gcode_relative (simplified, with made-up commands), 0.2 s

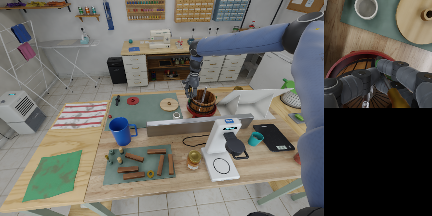R 902 -347 179, 3 -1 -100, 98 20 3, 0, tips 0 -8 176, 15 8 177, -15 7 177. Base. Head -9 43. Camera 141 -20 814, 72 -11 -69, -15 -99 0

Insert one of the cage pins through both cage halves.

G91 G1 X0.0 Y0.0 Z0.0 A0.0 B0.0 C0.0 S8.7
M100 (thumb) 0.0 -11.9 1.3
M100 (index) 0.0 10.1 0.6
M100 (middle) 0.0 10.9 1.2
